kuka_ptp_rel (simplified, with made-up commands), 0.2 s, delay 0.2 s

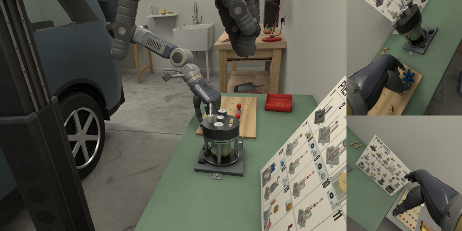R joints 92 49 -53 120 60 -100 1, 369 -392 1248, 0 0 -100, 100 0 0, 96, tips 15 -12 123, 21 106 124, 4 106 125, -13 107 122, -28 104 102. L joints 83 36 -121 83 51 -30 -26, 407 157 894, 2 -2 -100, -73 68 -3, 24, tips 15 -19 125, 15 -74 126, 6 -43 75, -10 -40 66, -21 -39 60. Torso joints 817. Base. Camera 387 -644 1288, -11 90 -42, 99 8 -8

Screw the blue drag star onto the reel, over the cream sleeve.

L: PTP_REL {A1 -0.31, A2 -0.14, A3 -0.05, A4 -0.77, A5 0.48, A6 0.58, A7 -0.52}
L: GRIP(23.9)
